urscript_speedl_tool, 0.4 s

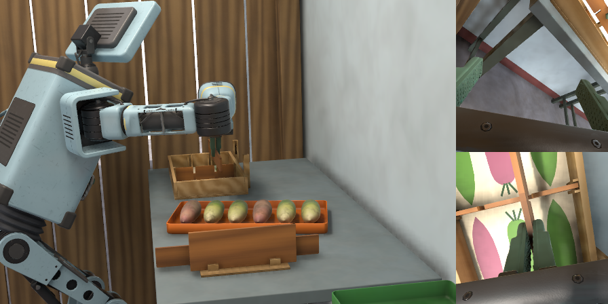R -63 477 2226, -4 95 30, 99 0 13, 5. L -536 591 2451, 96 27 -10, 7 -56 -83, 110. Base. Camera 585, -1 21 98, 100 5 0

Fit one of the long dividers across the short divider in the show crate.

speedl(in_tool([-0.008, 0.002, 0.026, 0.00, 0.00, 0.00]), a=5) # right
rq_move(255) # right
speedl(in_tool([0.000, 0.000, 0.000, 0.00, 0.00, 0.00]), a=5) # left
rq_move(0) # left
set_base([0.000, 0.000, 0.000])
